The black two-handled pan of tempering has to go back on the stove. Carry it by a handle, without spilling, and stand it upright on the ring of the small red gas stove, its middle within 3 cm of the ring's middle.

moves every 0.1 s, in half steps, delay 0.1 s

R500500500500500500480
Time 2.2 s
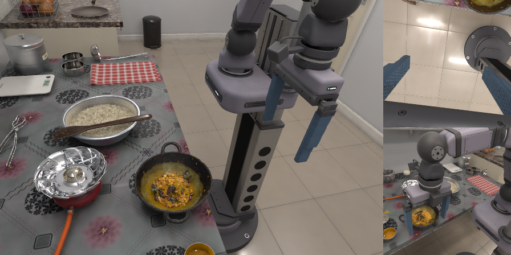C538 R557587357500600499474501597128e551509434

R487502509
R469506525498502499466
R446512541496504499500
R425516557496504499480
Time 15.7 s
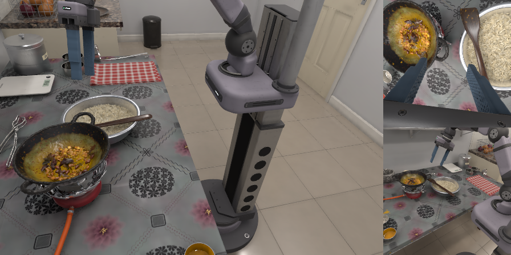C538 R433583406498594467504533594070e507514455

done
